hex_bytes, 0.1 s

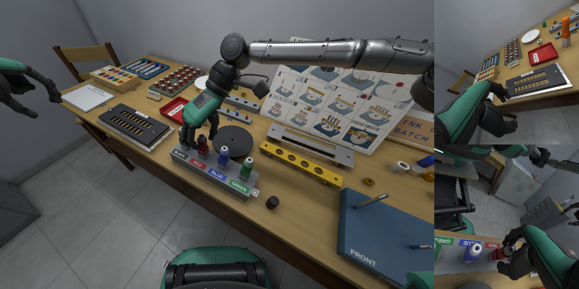R -38 310 265, 0 100 -1, -84 0 -54, 35, tips 15 22 124, 23 72 125, 7 72 125, -10 40 66, -21 39 59. L -436 223 306, 0 100 0, -16 0 -99, 47, tips 15 -16 124, 24 -77 125, 7 -78 126, -10 -40 66, -21 -39 60. Base. Camera 429, 0 78 63, 100 -1 0

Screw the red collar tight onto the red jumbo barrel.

7FA7F67FB80380B5CCA1A800800800800800800800800800800800800800800800800800800800800800835800800800800800800800800800800800800800800800800800800
